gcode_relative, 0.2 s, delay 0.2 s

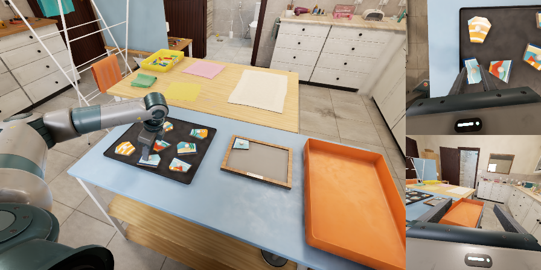R 339 -449 272, 93 36 -7, 36 -93 -3, 128. L 500 471 47, -7 30 -95, 97 23 0, 38. Base. Head 26 43. Camera 127 37 637, 66 32 -68, 44 -90 0

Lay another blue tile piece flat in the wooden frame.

T2 G91 G1 X0.3 Y-0.2 Z-4.4
